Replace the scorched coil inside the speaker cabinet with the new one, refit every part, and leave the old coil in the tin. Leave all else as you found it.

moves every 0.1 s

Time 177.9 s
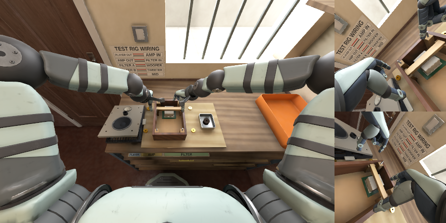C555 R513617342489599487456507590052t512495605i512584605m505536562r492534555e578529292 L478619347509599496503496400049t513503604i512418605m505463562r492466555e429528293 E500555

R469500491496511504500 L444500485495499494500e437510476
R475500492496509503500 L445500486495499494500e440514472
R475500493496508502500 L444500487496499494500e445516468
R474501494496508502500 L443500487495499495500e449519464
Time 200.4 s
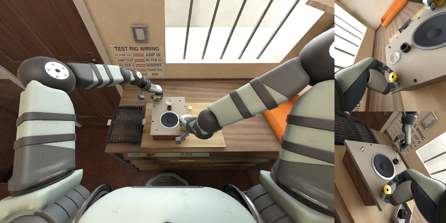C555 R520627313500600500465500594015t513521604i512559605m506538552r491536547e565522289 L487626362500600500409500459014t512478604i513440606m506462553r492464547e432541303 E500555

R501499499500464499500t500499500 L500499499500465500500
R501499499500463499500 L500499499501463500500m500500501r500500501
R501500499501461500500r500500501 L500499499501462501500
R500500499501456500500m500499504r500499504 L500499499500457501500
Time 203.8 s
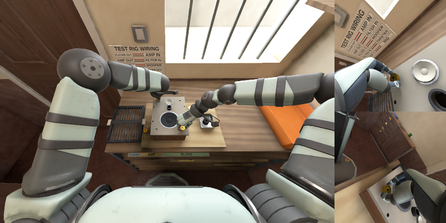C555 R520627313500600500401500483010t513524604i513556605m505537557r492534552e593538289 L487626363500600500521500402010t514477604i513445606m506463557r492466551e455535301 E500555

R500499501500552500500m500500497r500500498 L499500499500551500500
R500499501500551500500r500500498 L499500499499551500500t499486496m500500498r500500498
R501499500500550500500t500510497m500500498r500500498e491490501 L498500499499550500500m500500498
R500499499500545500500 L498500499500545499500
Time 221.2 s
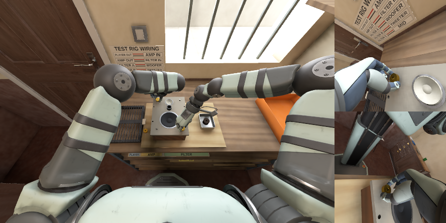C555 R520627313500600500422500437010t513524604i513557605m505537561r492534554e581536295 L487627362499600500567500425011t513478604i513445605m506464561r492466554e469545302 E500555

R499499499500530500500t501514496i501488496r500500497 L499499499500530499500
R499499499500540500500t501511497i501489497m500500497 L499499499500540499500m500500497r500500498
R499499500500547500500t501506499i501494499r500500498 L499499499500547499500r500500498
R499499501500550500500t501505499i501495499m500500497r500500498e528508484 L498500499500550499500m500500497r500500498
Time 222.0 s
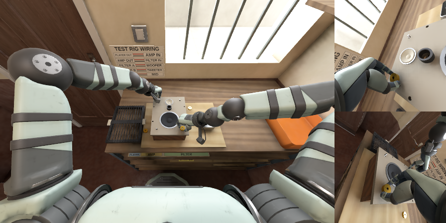C555 R520627313500600500421500562011t514524604i513558605m505537555r492535549e597538286 L488626362500600500443500418010t514477604i513445605m506464555r492466549e435536301 E500555

R499499501500541500500t500505499i500493499r500501499 L498500499499541499500
R500499501500538500500 L498500500500538500500m500499499r500499499
R500499500500536501500 L499500500500537500500
R499499500500536501500t500508498i501493498 L499500500499536500500
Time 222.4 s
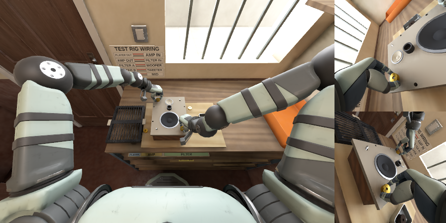C555 R521627314500600500465500594011t514523605i513556605m505538554r492536548e575526290 L488626362500600501408501461010t514477604i512445605m506463553r492465548e431541302 E500555

R498499499500537500500t499507498i500496498 L499500499499537500500r500499499
R498500499500540500500t500508498i500495499e423488493 L499500499500539500500
R499500499500543501500t502510498i501494499r500500499 L499500499500542500500
R499500499499546501500t503511497i501493498m500500499 L500500499499544501500
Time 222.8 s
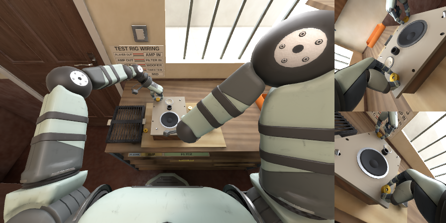C555 R521627314500600500523500597011t511523604i513555605m505538554r492536548e544519288 L488626363501600501402501519010t513476604i512445605m506463553r492464547e437550307 E500555

R500500499499546500500t504513496i501491497 L500499499499545501500
R500500499499531500500t504515496i501490497r500501499 L500499499500530500500
Rt505515496i502489497 L500499498500512500500
R500499499500503501500 L500499498
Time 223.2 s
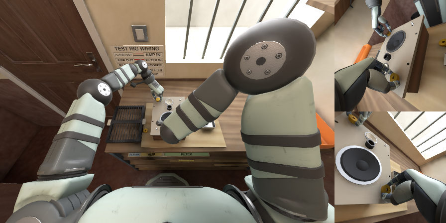C555 R521627314500600500556500583010t511523604i513555605m505538553r492536547e532521285 L488626362501600500415500552010t513476604i512444606m506463553r492464547e445562310 E500555

Rm500500499
hold
R499500500
hold
Rt503509498i500494498 Lt500494498i502509498
R499500500499498500500t500501500i500499500 L500499499500498500500t500499500i500501500
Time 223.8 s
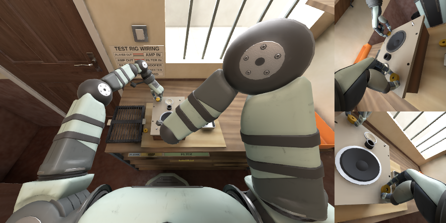C555 R521627314500600501556499583011t511523604i514555605m505538552r492536547e532521286 L488626362500600500414500552010t513476604i512444606m506463553r492464547e445562310 E500555

R499500500499489500500t500499500i500501500 L499499499500489500500t500501500i500499500
R499500499500472501500 L499500499500472500500
R500500498500459501500t501500500i501501500e538496509 L499500499500459501500t500501500i500499500
R501499497500456500500i500502500 L500499499500456501500e474467487
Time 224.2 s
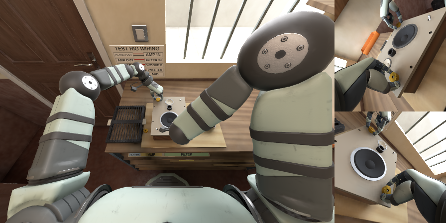C555 R521627314500600500523500597014t512521605i514556605m505538552r492536547e540519286 L488626362500600500402500519013t513478604i512441606m506463553r492464547e439552308 E500555

R502499498500458500500 L501499499501457501500t500502500i500499499
R501500499500461500500 L500500499501461500500
R501500500501463500500e584525507 L500499499501463500500
R502500500501464500500t500500499i500499500 L501499499500465500500
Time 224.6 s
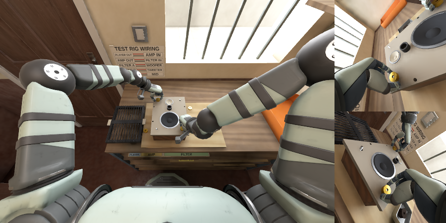C555 R520627314500600500466500594015t512521605i514558605m505538552r492536547e570524290 L488626362500600500408500460015t513479604i512440605m506463553r492464547e431542303 E500555

R502499499501464500500i500498500 L501499500501464500500
R501499499501463500500 L501499500501463501500t500501500m500501504r500501504
R500499499501459500500 L500499499500460501500i500501500m500500505
R500500499500454499500 L499499499500455500500m499500506r500501505
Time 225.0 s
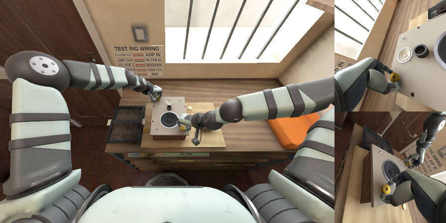C555 R520627314500600500422500562014t512521604i514557605m505538552r492536547e595537286 L487626362500600500443499418015t513480604i512440605m506463556r492465550e433537301 E500555

R500500499501450499500 L500499499501452500500m499500505r500501505
R499500499501448500500 L500499499501449500500m500500504
R500500498500448500500e484503515 L500499499501449500500m500500502
R500500497500448499500i501498499 L500499499500449500500m500500502
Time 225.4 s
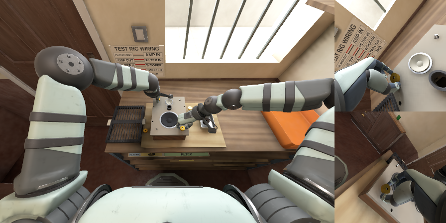C555 R520627314500600500400500493014t512521604i513558605m505538552r492536547e595540288 L487626363500600500512500401015t513480604i512441605m505463561r492466555e450536302 E500555

R499499497501449500500 L500499499500448501500m500500501
R499500497500449500500i501496499 L499500498500448501500
R499499498500459500500 L500500497500458500500
R499499499500478500500 L500500497500478499500
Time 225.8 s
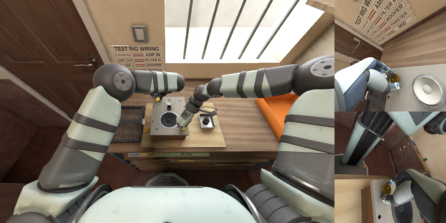C555 R520627313500600500428500430014t512521604i514557605m505538552r492536547e578536296 L487627363500600500573500432016t513481604i512441605m505464562r492466555e471546302 E500555

Ri500497500 L499499498500493500500
hold
Ri500496500
hold
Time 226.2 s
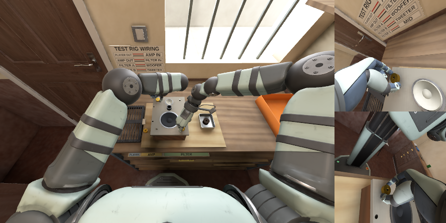C555 R520627313499600500433500426014t512521604i514556605m505538552r492536547e576535296 L487626363500600500577500437016t513481604i512441605m505464562r492466555e473548302 E500555

Rt501500501i499501500m500499510r500497509 Lt500499500
R499500499500502499500t501503501i499502500 L500500499500502500500t500495500i500504500
R500500499500503499500t501504500 L500500499500503500500
R500499498500503500500t500505500 L499499498500503500500t500496500i500504500
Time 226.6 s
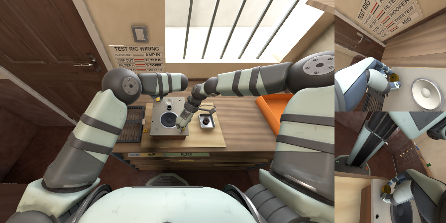C555 R520627313500600500431500428012t512522605i513558605m505536562r492533555e577535296 L488627362500600500576500435012t513478605i512443605m505464562r492466555e472547302 E500555

R499499498500504500500t500503499i500497499 L499499498500504500500t500498500i500502500
R499499498500506500500t501508498i501491498m500500498r500501498 L499500499500506500500t500493498i501507498m500500499r500500499
R499499499500509500500t502513496i502487497m500500497r500500497 L498500499500509499500t501488496i502512496m500500497r500500497
R499499499500518500500t502514496i502487497e521508495 L498499499500518499500t501487496i502513496
